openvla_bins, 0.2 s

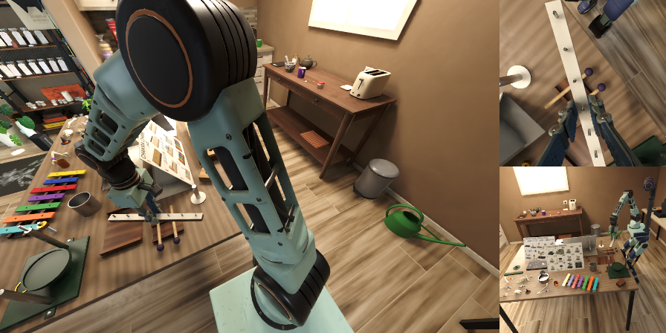R -323 165 566, -1 70 71, 2 71 -70, 21. Base. Camera 1493, 0 -70 -71

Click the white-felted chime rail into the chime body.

128 128 128 128 128 128 1 128 127 128
